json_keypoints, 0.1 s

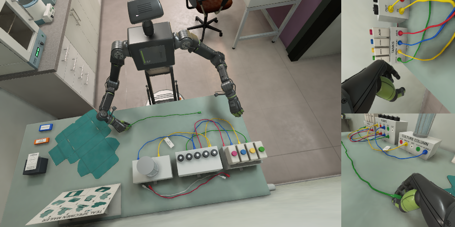R 414 -287 14, -23 44 -87, 89 46 0, 1, tips 17 35 124, 16 57 125, 7 45 63, -10 43 56, -22 42 51. L 499 529 127, 24 67 -71, -94 34 1, 13, tips 15 -27 124, 15 -67 125, 6 -43 74, -10 -40 66, -22 -39 60. Base. Camera 909 57 1175, -42 -1 -91, 14 99 -7
{"right": {"points": [442.1, -339.5, 118.0, 405.0, -291.5, 13.9, 423.5, -282.0, 13.8], "thumb": [16.6, 35.3, 124.0], "index": [16.4, 56.9, 125.0], "middle": [6.7, 45.3, 62.5], "ring": [-10.0, 43.2, 55.7], "little": [-22.3, 42.3, 50.6]}, "left": {"points": [471.1, 449.2, 211.5, 483.7, 535.2, 127.0, 514.9, 523.7, 126.6], "thumb": [15.0, -26.5, 124.4], "index": [15.2, -66.7, 125.0], "middle": [5.9, -42.9, 73.7], "ring": [-10.1, -39.8, 66.1], "little": [-21.6, -38.8, 59.5]}, "base": [0.0, 0.0, 0.000]}

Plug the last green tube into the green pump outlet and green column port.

{"right": {"points": [442.2, -339.5, 117.8, 405.2, -291.3, 13.7, 423.3, -282.0, 13.6], "thumb": [17.0, 40.3, 122.5], "index": [17.6, 51.5, 123.0], "middle": [6.6, 44.8, 63.1], "ring": [-10.1, 43.3, 55.7], "little": [-21.8, 41.9, 51.0]}, "left": {"points": [471.1, 449.1, 211.4, 483.7, 535.1, 127.0, 514.9, 523.6, 126.6], "thumb": [15.2, -26.6, 124.4], "index": [15.1, -66.3, 125.0], "middle": [5.8, -43.1, 73.9], "ring": [-10.2, -39.9, 66.1], "little": [-21.1, -39.3, 59.2]}, "base": [0.1, 0.0, 0.000]}
